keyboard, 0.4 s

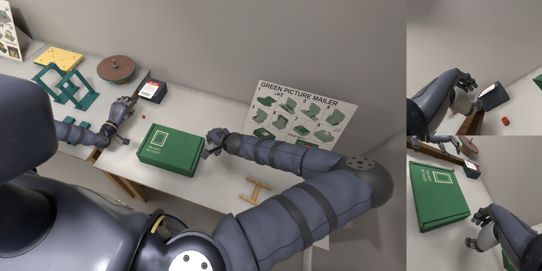R 74 729 390, 0 100 1, -40 -1 92, 41, tips 15 19 125, 21 75 125, 4 75 125, -13 76 121, -28 78 109. L -310 780 633, 30 53 79, -19 85 -50, 32, tips 15 -23 124, 21 -71 125, 4 -70 125, -12 -72 122, -28 -74 109. Base. Camera 885, 4 85 52, 100 -4 0

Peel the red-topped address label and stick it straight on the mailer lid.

R> d1 r1 w1 L> d17 f25 w49
